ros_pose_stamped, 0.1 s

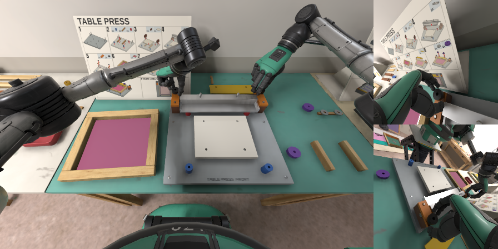R 557 -286 91, 0 0 -100, -58 81 0, 35, tips 15 22 125, 23 72 126, 6 72 125, -10 40 66, -21 39 60. L 554 44 89, 0 0 -100, -77 -64 0, 35, tips 15 -22 125, 24 -72 125, 6 -72 125, -10 -41 66, -21 -39 60. Base. Head 0 46. Camera 144 0 441, 57 0 -82, 0 -100 0
right_pose: {position: {x: 0.5574, y: -0.2857, z: 0.0911}, orientation: {x: 0.305, y: -0.952, z: -0.001, w: 0.001}}
right_gripper: {position: 0.0351}
right_thumb: {thumb_x: 0.0150, thumb_y: 0.0216, thumb_z: 0.1245}
right_index: {index_x: 0.0233, index_y: 0.0716, index_z: 0.1256}
right_middle: {middle_x: 0.0065, middle_y: 0.0719, middle_z: 0.1254}
right_ring: {ring_x: -0.0099, ring_y: 0.0398, ring_z: 0.0659}
right_little: {little_x: -0.0212, little_y: 0.0388, little_z: 0.0599}
left_pose: {position: {x: 0.5538, y: 0.0441, z: 0.0892}, orientation: {x: 0.906, y: -0.422, z: 0.000, w: 0.002}}
left_gripper: {position: 0.0350}
left_thumb: {thumb_x: 0.0154, thumb_y: -0.0219, thumb_z: 0.1246}
left_index: {index_x: 0.0241, index_y: -0.0720, index_z: 0.1254}
left_middle: {middle_x: 0.0063, middle_y: -0.0719, middle_z: 0.1251}
left_ring: {ring_x: -0.0099, ring_y: -0.0407, ring_z: 0.0658}
left_little: {little_x: -0.0213, little_y: -0.0390, little_z: 0.0598}
base: {forward: 0.0000, left: 0.0000, turn_left: 0.000}
head: {pan: 0.001, tilt: 0.808}

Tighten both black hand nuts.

right_pose: {position: {x: 0.5571, y: -0.2859, z: 0.0910}, orientation: {x: 0.304, y: -0.953, z: 0.002, w: 0.003}}
right_thumb: {thumb_x: 0.0151, thumb_y: 0.0217, thumb_z: 0.1246}
right_middle: {middle_x: 0.0065, middle_y: 0.0717, middle_z: 0.1254}
right_ring: {ring_x: -0.0099, ring_y: 0.0399, ring_z: 0.0659}
right_little: {little_x: -0.0209, little_y: 0.0392, little_z: 0.0595}
left_pose: {position: {x: 0.5535, y: 0.0438, z: 0.0890}, orientation: {x: 0.906, y: -0.424, z: -0.002, w: 0.001}}
left_thumb: {thumb_x: 0.0151, thumb_y: -0.0212, thumb_z: 0.1246}
left_ring: {ring_x: -0.0099, ring_y: -0.0407, ring_z: 0.0656}
left_little: {little_x: -0.0212, little_y: -0.0393, little_z: 0.0595}
base: {forward: -0.0001, left: 0.0000, turn_left: 0.000}
